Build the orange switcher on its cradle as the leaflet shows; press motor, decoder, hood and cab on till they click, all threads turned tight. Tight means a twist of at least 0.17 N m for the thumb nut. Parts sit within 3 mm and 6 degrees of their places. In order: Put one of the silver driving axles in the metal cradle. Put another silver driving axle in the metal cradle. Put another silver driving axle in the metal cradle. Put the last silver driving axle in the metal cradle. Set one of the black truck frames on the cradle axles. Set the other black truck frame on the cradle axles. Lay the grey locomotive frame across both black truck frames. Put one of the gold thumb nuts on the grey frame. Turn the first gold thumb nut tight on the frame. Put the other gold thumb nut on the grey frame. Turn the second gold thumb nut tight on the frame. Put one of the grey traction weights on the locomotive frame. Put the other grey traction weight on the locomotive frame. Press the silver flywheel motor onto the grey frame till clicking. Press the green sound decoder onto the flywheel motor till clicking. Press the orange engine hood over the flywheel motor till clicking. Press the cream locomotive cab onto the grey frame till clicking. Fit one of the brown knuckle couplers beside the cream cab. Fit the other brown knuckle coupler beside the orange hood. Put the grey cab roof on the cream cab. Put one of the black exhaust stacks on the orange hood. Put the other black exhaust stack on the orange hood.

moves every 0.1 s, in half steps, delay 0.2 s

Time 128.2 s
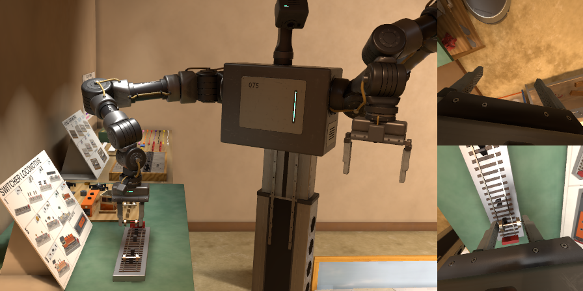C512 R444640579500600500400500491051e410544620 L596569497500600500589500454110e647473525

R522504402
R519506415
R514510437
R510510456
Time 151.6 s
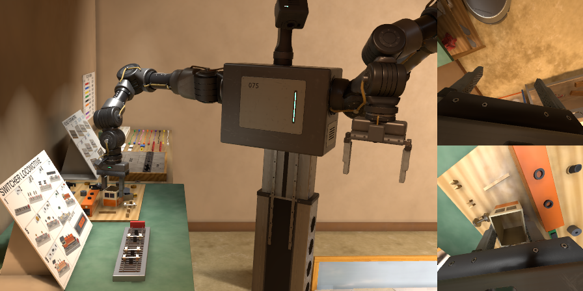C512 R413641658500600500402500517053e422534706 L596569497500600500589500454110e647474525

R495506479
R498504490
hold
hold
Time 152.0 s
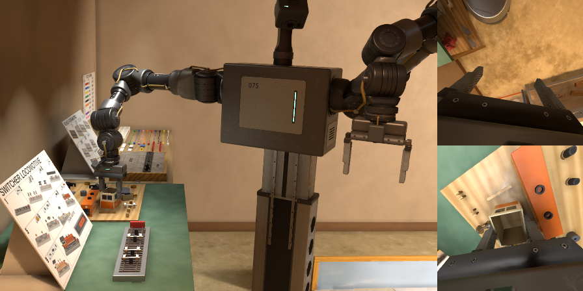C512 R412642653500600500401500517053e419535702 L596569497500600500589500454110e647474525

hold
hold
R500504500
R500508500
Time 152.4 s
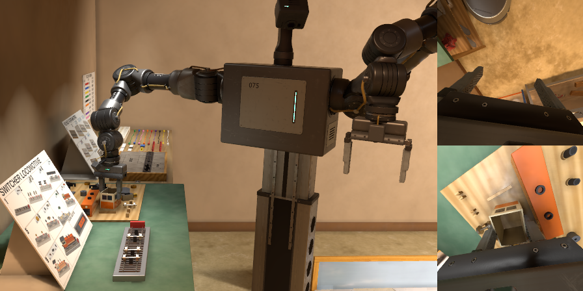C512 R412642653500600500401500517053e419535701 L596569497500600500589500454110e647474525

R500510500
R500508500500500500511
R500506500
hold
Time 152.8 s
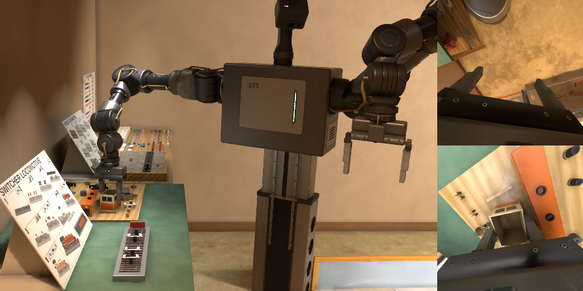C512 R412644653500600500401500517053e419536700 L596569497500600500589500454110e647474525

hold
hold
hold
R500492500
R500484500500500500506
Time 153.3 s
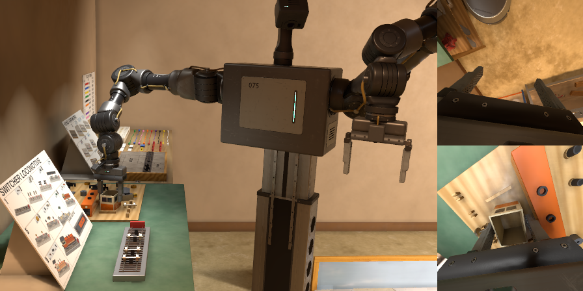C512 R412644653500600500401500517064e418536700 L596569497500600500589500454110e647474525

R500470500
R500458500
R500452500
R500456500
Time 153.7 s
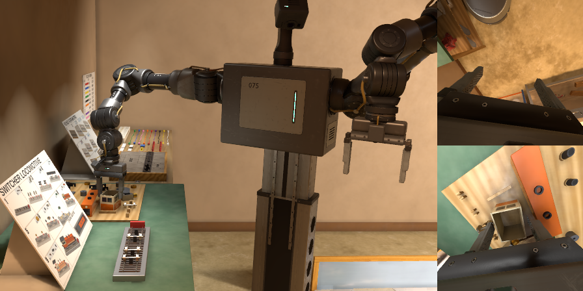C512 R412640653500600500401500517070e419535702 L596569497500600500589500454110e647474525

R500468500e512500514
R500482500e508502508
Re503504503
hold
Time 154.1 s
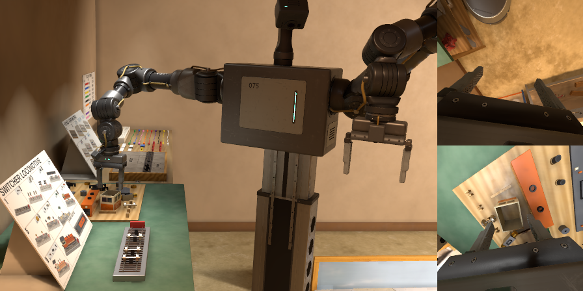C512 R412632653500600500402500517070e422534706 L596569497500600500589500454110e647474525

hold
R502502500
hold
hold
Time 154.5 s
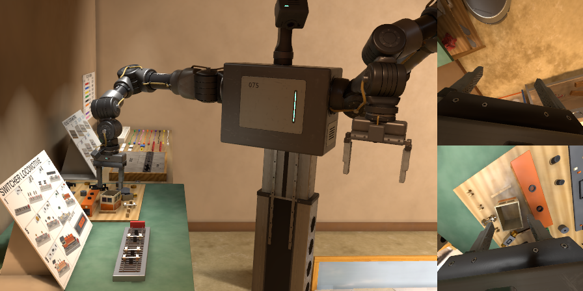C512 R412632653500600500401500517070e422535706 L596569497500600500589500454110e647474525

hold
R500520500
R500540500
R500552500
R500550500
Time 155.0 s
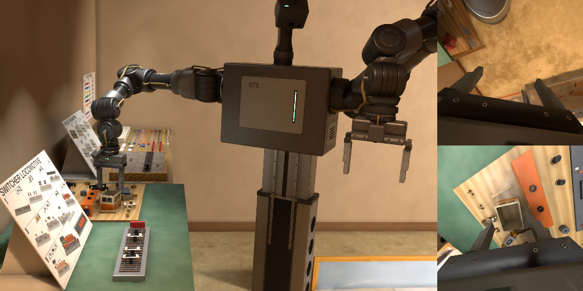C512 R412633653500600500401500517070e422535705 L596569497500600500589500454110e647474525

R500538500
R500522500
R500508500
hold
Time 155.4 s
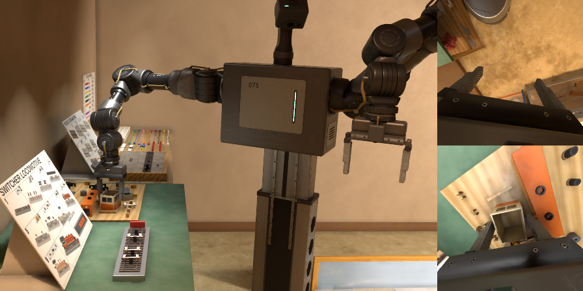C512 R412643653500600500401500517070e419536701 L596569497500600500589500454110e647474525

hold
R500500502500500500472
hold
hold
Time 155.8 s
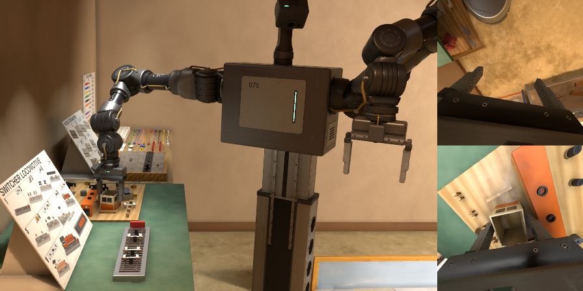C512 R412644653500600500401500517070e418536700 L596569497500600500589500454110e647474525

hold
hold
hold
R500486502
R501474506
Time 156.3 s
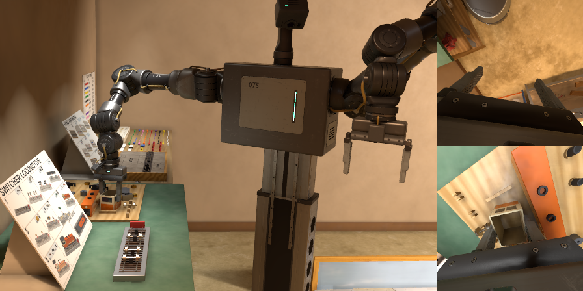C512 R412644653500600500401500517053e419536700 L596569497500600500589500454110e647474525

R504482517
R509498529
R509506527
R505506519
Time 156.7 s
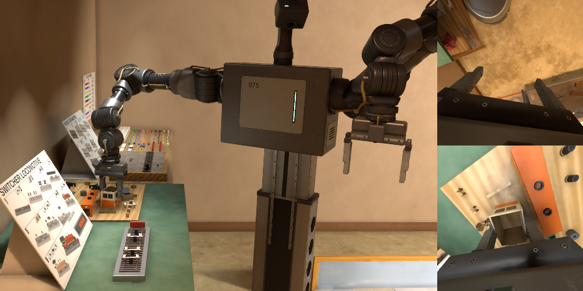C512 R412641656500600500402500517053e420535703 L596569497500600500589500454110e647474525

hold
hold
hold
R500504500
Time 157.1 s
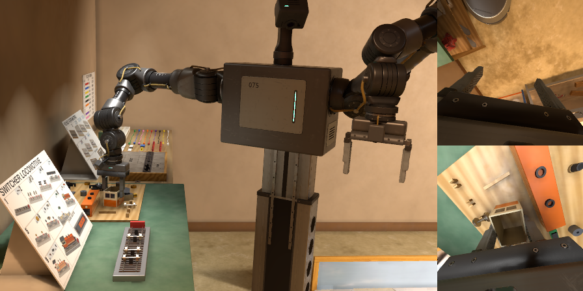C512 R413642659500600500401500517053e422534706 L596569497500600500589500454110e647474525

R500508500
R500510500
R500510500500500500511
hold
hold
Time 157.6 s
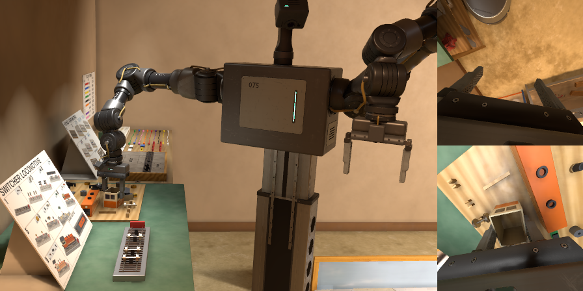C512 R413644659500600500401500517053e421535705 L596569497500600500589500454110e647474525

hold
hold
hold
R500492500
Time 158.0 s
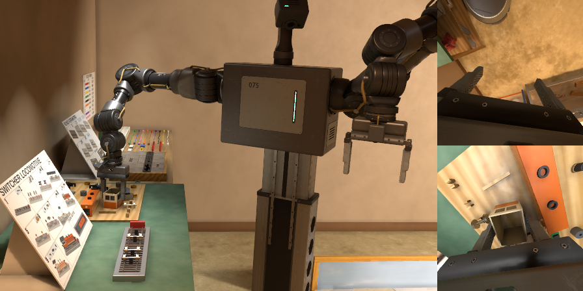C512 R413644659500600500401500517064e421535705 L596569497500600500589500454110e647474525

R500482500e510502514
R502466500
R504450499
R508440498500496500500
R517440494500492500500
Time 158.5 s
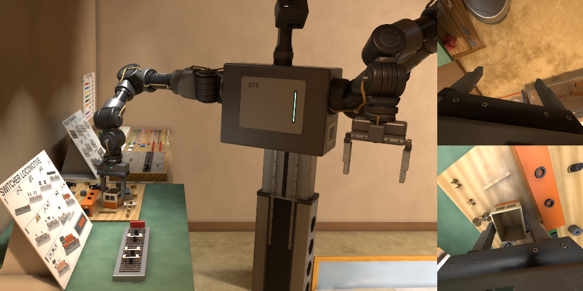C512 R413641659500600500401500517064e423535707 L596569497500600500589500454110e647474525

R533454490500486500500
R548474484500478500500
R555494482500474498500
R555506482500474498500e486506485
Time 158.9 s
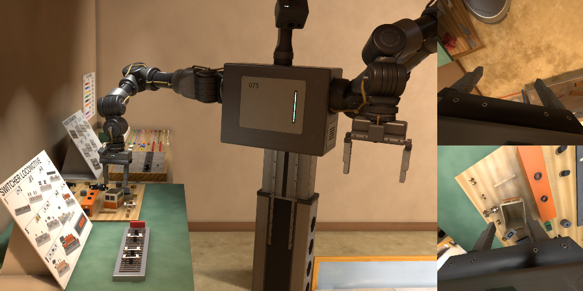C512 R417629658500600500401500512064e426533711 L596569497500600500589500454110e647474525

R544514487500480500500e488508486
R531514491500486500500e489508488
R519512493
R509508496500496500500
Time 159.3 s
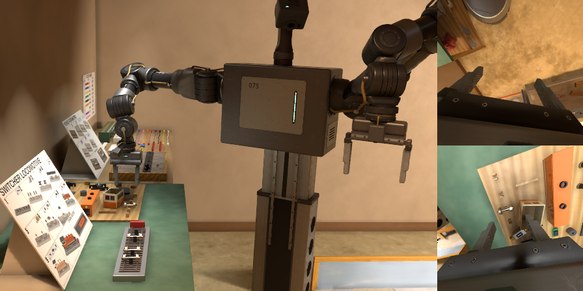C512 R427630655500600500400500495064e424533709 L596569497500600500589500454110e647474525

R504506499
hold
R500502500
hold
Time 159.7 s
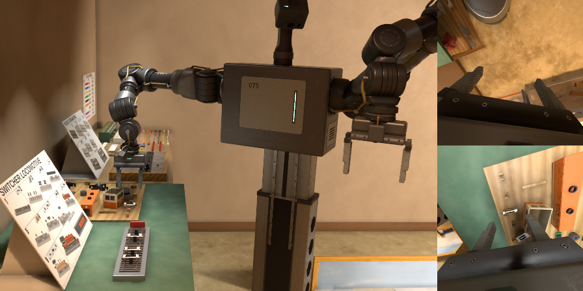C512 R429632654500600500400500491064e423534707 L596569497500600500589500454110e647474525

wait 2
R500494500
R499488502500500500506
R493482504500504500500
R483480506500508498500
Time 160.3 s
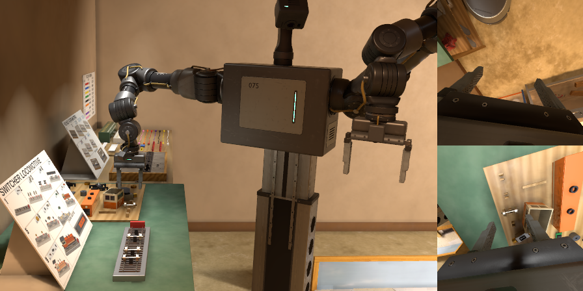C512 R429632654500600500400500491064e423534707 L596569497500600500589500454110e647474525

R465486510500516498500
R452496514502522500500
R445506518502526500500
R446510515500524500500
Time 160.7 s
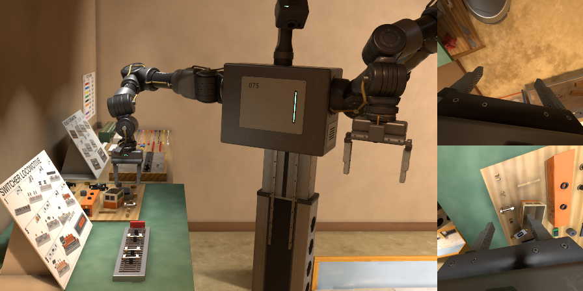C512 R426628655501600499400501497070e425533710 L596569497500600500589500454110e647474525

R456512513500520502500
R469512509500514502500e500508502
R483510506500508500500
R492508502500504500500
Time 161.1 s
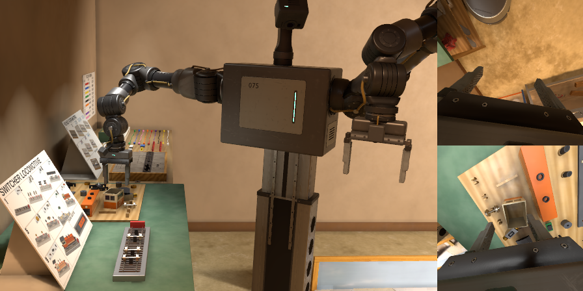C512 R415630658501600500401501514070e426532711 L596569497500600500589500454110e647474525

R498506500
hold
R500502500
hold
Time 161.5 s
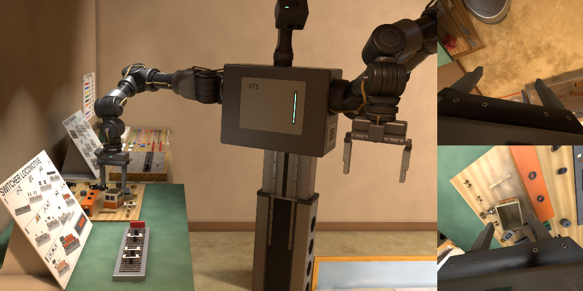C512 R413632659501600500402501518070e426534710 L596569497500600500589500454110e647474525

hold
hold
R500520500
R500538500
R500550502
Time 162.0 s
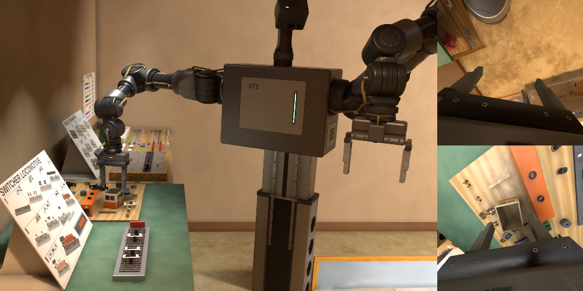C512 R413632659500600500402500517070e425534710 L596569497500600500589500454110e647474525

R500550500
R500538500
R500522500
hold
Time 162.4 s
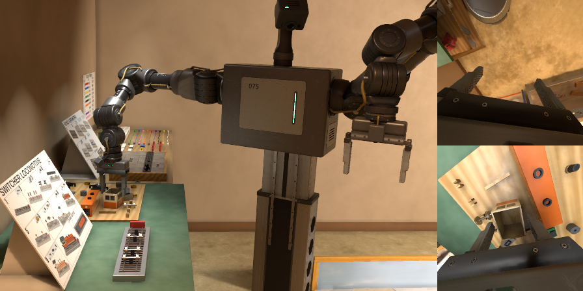C512 R413641659501600501402501517070e423535706 L596569497500600500589500454110e647474525

R500502502
hold
R500500500500500500472
hold
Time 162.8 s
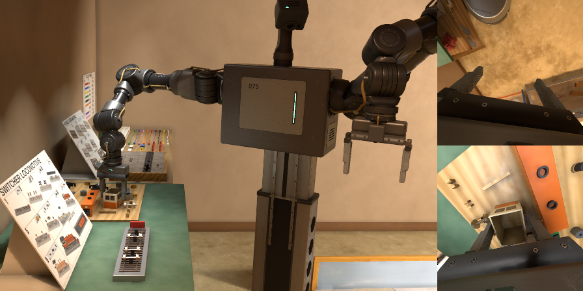C512 R413644659501600500402501517070e422535705 L596569497500600500589500454110e647474525

hold
hold
hold
hold
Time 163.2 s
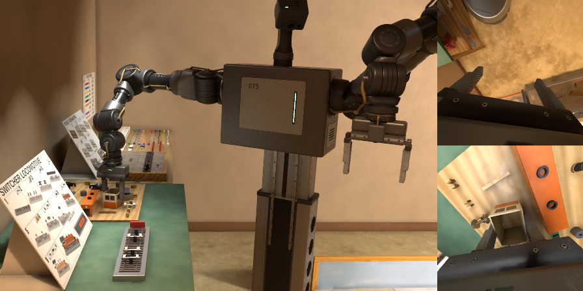C512 R413644659501600500402501517054e422535705 L596569497500600500589500454110e647474525

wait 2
R500486498
R499474494
R498482482
R495498470
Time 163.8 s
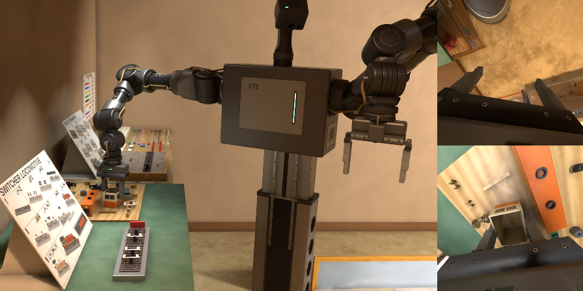C512 R413642659501600500402500517053e422535705 L596569497500600500589500454110e647474525

R493508471
R495506481
R498504490
hold
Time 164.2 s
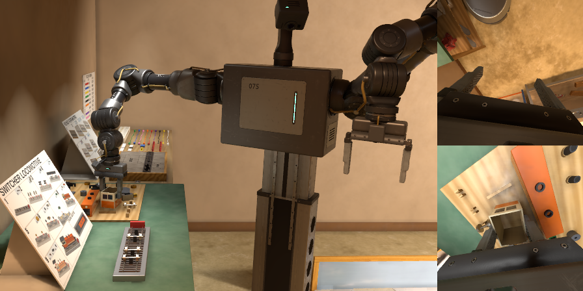C512 R412642654501600500402501517053e420535702 L596569497500600500589500454110e647474525

hold
hold
hold
R500504500
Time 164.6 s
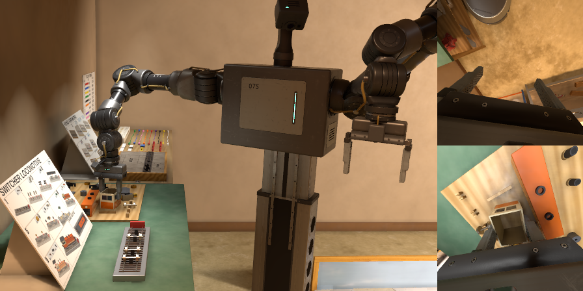C512 R412642653501600500402500517053e419536701 L596569497500600500589500454110e647474525

R500508500
R500510500
R500508502500500500511
hold
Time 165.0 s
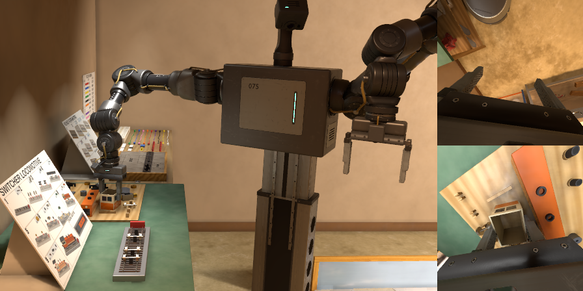C512 R412643653501600500402501517053e419536701 L596569497500600500589500454110e647474525

R500502500
hold
hold
hold
R500492500
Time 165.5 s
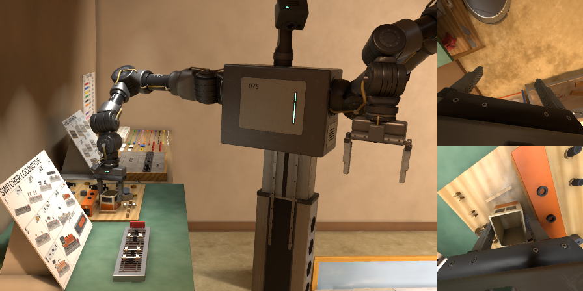C512 R412644653501600500402501517064e418536700 L596569497500600500589500454110e647474525

R500484500500500500506
R500470500
R502458500
R502452500
R500454500
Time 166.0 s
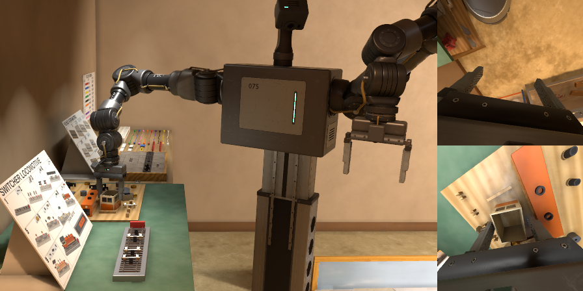C512 R412640653501600500402501517070e420535703 L596569497500600500589500454110e647474525

R500468500e510502514 Le500500498
R500482500500500500500
hold
R500500500
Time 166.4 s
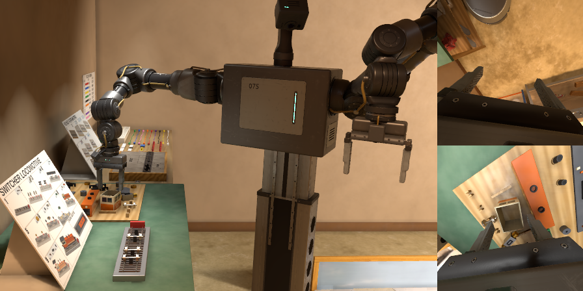C512 R412632653500600500402500517070e422534705 L596569497500600500589500454110e647474525

R500502500
R500502500
hold
hold
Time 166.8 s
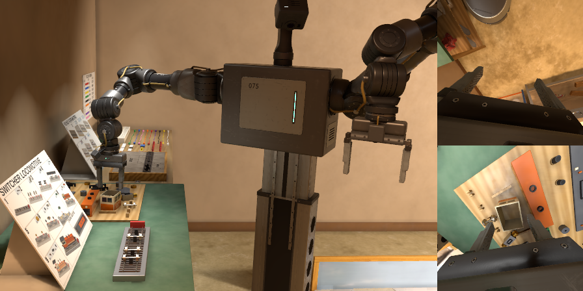C512 R412632653500600500402500517070e422535706 L596569497500600500589500454110e647474525

hold
R500520500
R500540500
R500552502
R498550500
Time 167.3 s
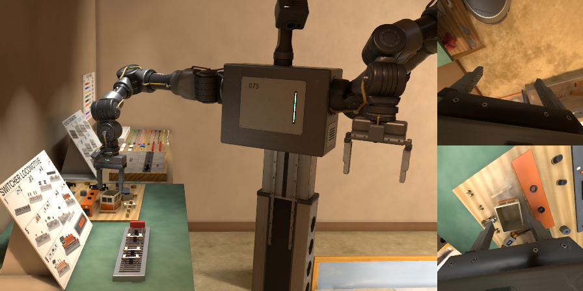C512 R412634653501600500401500517070e422535705 L596569497500600500589500454110e647474525

R498538500
R502522500
R502508500
hold
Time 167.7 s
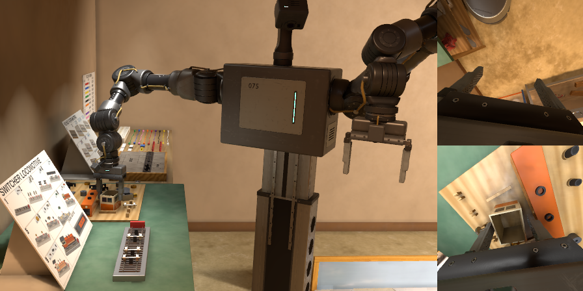C512 R411643653501600500402501517070e419536701 L596569497500600500589500454110e647474525

hold
R500500500500500500472
hold
hold
hold
